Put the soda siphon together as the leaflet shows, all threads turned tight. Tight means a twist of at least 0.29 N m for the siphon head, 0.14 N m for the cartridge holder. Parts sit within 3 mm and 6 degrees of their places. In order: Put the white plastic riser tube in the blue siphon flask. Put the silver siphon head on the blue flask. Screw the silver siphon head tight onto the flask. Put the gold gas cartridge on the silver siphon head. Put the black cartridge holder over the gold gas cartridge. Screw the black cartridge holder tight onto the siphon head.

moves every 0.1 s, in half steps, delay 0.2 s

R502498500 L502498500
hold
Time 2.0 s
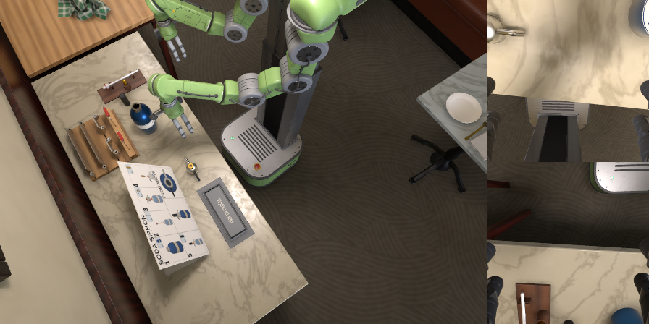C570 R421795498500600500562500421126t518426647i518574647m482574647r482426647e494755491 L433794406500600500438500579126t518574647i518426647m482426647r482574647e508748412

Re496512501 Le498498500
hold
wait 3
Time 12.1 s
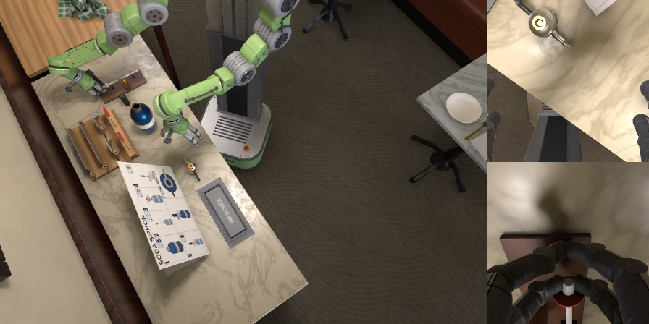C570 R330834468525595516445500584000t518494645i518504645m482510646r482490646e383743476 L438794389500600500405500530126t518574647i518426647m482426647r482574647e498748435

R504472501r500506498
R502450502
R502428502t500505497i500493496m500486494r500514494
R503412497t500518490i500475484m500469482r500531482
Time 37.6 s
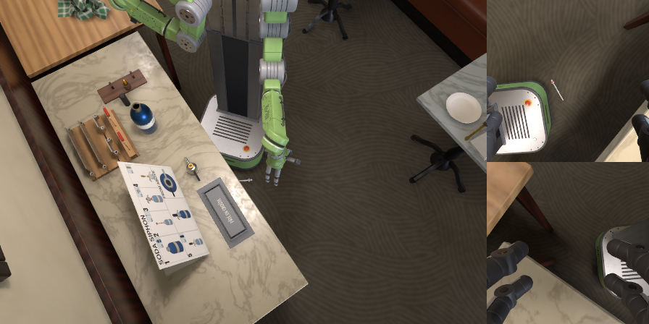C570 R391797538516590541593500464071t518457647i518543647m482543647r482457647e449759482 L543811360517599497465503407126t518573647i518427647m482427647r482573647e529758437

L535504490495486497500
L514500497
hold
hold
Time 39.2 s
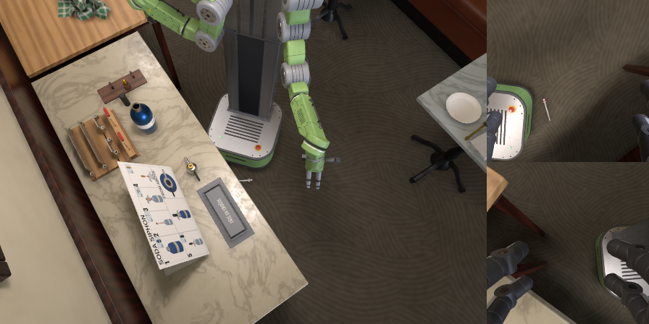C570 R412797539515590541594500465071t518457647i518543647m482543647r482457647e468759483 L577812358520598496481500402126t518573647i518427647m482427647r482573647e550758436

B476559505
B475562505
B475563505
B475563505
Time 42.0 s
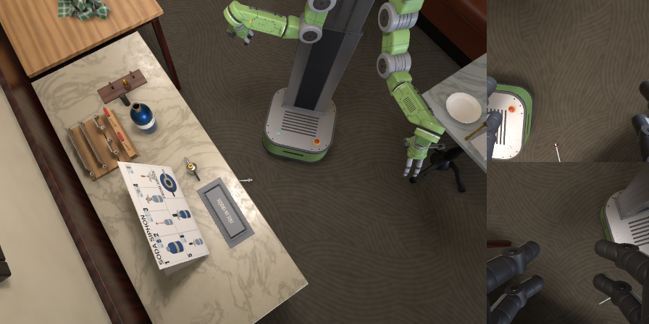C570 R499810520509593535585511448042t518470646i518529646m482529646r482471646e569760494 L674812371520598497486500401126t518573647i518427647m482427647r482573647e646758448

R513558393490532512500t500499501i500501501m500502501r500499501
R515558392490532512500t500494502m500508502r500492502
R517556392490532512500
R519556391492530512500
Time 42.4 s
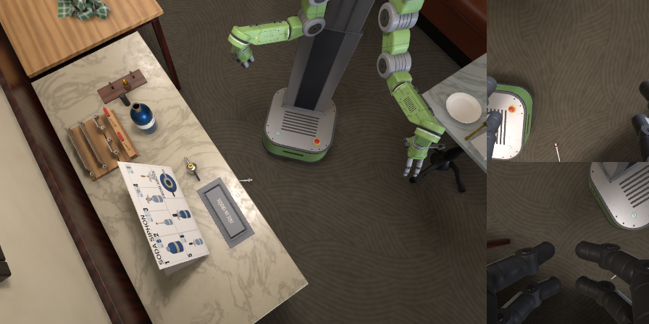C570 R502824494505596528566518427032t518475646i518523646m482523646r482478646e569763507 L674812371520598497486500401126t518573647i518427647m482427647r482573647e646758448

R523554390491530514500
R527552390491530514500
R529550391489528515500
R529548389487528515500
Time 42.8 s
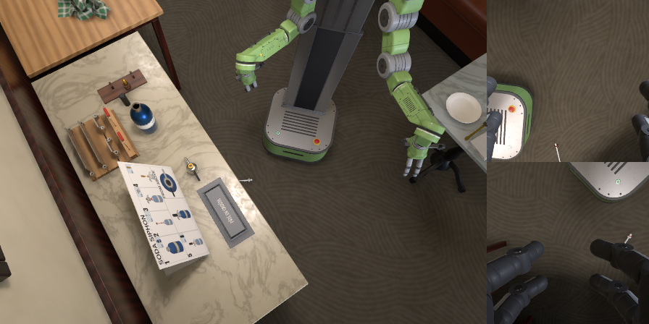C570 R506835471501597524547521414042t518471647i518528647m482529647r482471646e559766511 L674812371520598497486500401126t518573647i518427647m482427647r482573647e646758448

R531546389485526516500
R533542388483524516500
R535538388481524516500
R537536387479524515500
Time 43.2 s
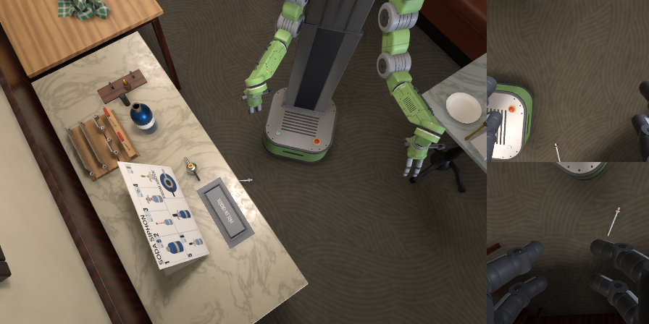C570 R512845450494598518529519406042t518471647i518529647m482529647r482471646e551768507 L674812371520598497486500401126t518573647i518427647m482427647r482573647e646758448

R539532389477520515500
R536528396476518513500
R530520415480514511500
R522512440483510508500
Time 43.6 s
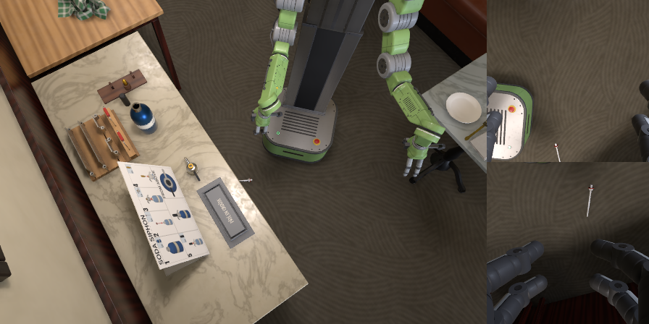C570 R519852426483598507512509401042t518471647i518529647m482529647r482471646e545769496 L674812371520598497486500401126t518573647i518427647m482427647r482573647e645758448

R510504469
R502500491
hold
hold
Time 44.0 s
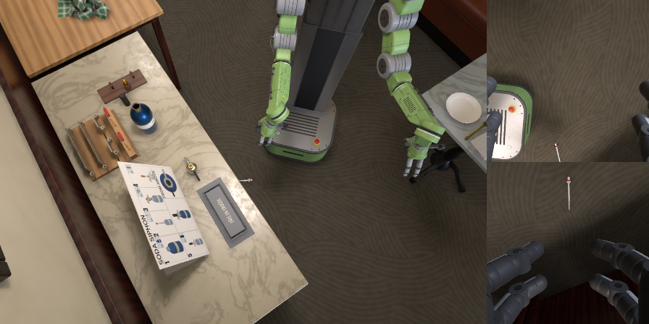C570 R523855415479598500506501400042t518471647i518529647m482529647r482471646e544769488 L674812371520598497486500401126t518573647i518427647m482427647r482573647e645758448

hold
hold
R496500501
R494500501
R496500501
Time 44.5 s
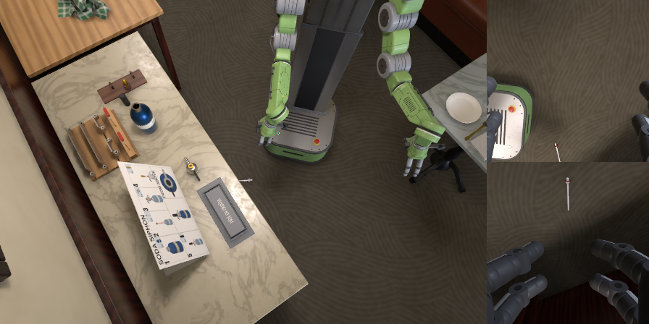C570 R523855415479598499506500400042t518471647i518529647m482529647r482471646e544769488 L674812371520598497486500401126t518573647i518427647m482427647r482573647e645758448

hold
hold
hold
R500502502 L500502502
R500508502e500508498 L500506502e500508498
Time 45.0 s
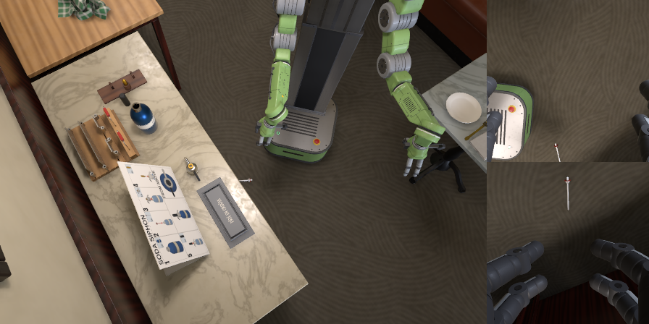C570 R522855415479598499506500400042t518471647i518529647m482529647r482471646e544769488 L674812371520598497486500401126t518573647i518427647m482427647r482573647e646758448

R500516502e500518498 L498514502e500516498
R498522502e500526500 L498522502e500526498
R498528500e500532500 L498530502e500532498
R500536500e500538498 L500536502e500538498
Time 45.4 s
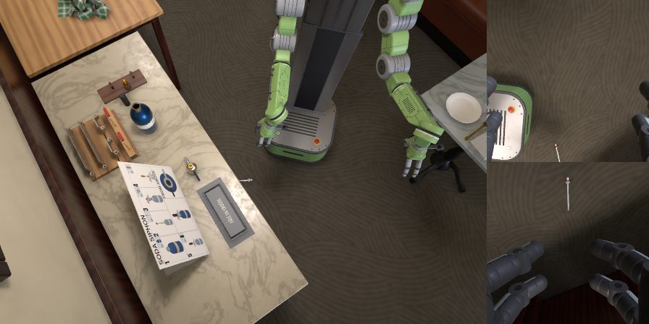C570 R522858415479598499506500400042t518471647i518529647m482529647r482471646e544772488 L674816371520598497486500401126t518573647i518427647m482427647r482573647e645762448

R500544502e500542498 L500542502e500542500
R500550502e499542496 L500548500e500544498
R498550502e499542496 L498550502e500544500
R498546502e500542498 L498546502e500542500
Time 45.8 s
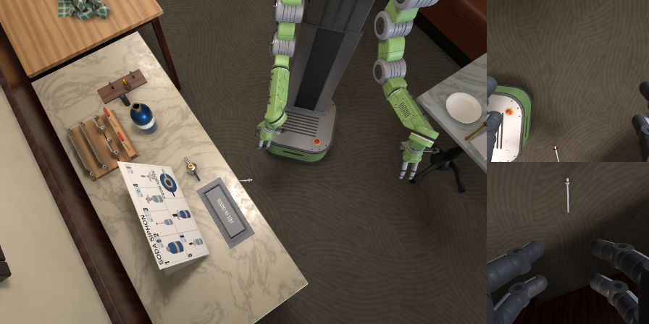C570 R522867415479598499506500400042t518471647i518529647m482529647r482471646e544778487 L674824371520598497486500401126t518573647i518427647m482427647r482573647e646768448

R500542502e500542500 L498540502e500542500
R500542502e500542498 L498542502e500544500
R500540502e500542500 L500538502e500542498
R498540502e500542500 L500538502e500542498
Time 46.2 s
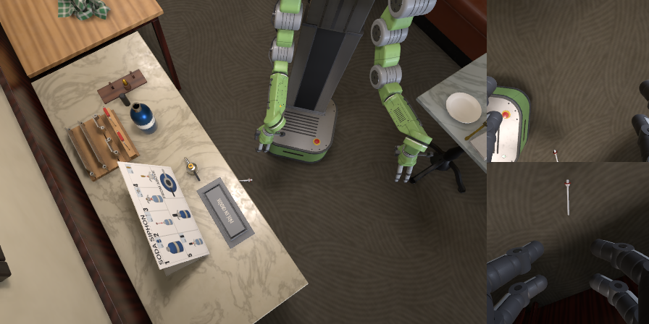C570 R522877415479598499506500400042t518471647i518529647m482529647r482471646e544787487 L674834371520598497486500401126t518573647i518427647m482427647r482573647e645777448

R498542502e500542498 L500540502e500542498
R500540502e500542498 L498540502e500540498
R500540500e500542498 L498542502e500540498
R500540500e500542498 L500540502e500542498
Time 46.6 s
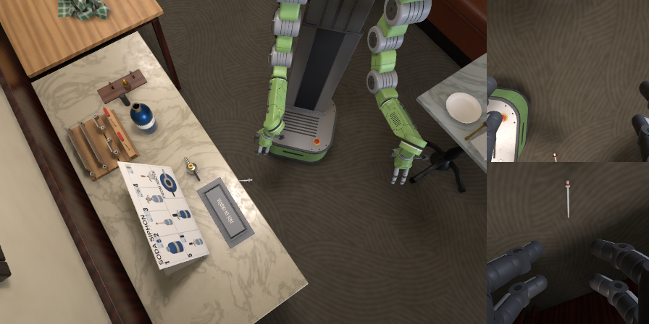C570 R522886415479598499506501400042t518471647i518529647m482529647r482471646e544796487 L674843371520598497486500401126t518573647i518427647m482427647r482573647e645787448

R500540502e500542500 L500538502e500542498
R500540502e500542500 L500540500e500542498
R498540502e500542500 L498542502e500542500
R498540502e500542500 L498538502e500542500
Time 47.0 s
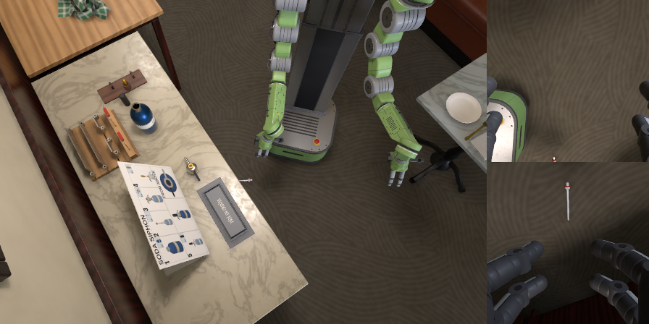C570 R522895415479598499506500400042t518471647i518529647m482529647r482471646e544805487 L674852371520598497486500401126t518573647i518427647m482427647r482573647e646795448

R500542500e500542498 L500540502e500542500
R500542500e500542498 L500540502e500542498
R500542502e500542498 L500542502e500542498
R500540502e500542500 L498540500e500542498
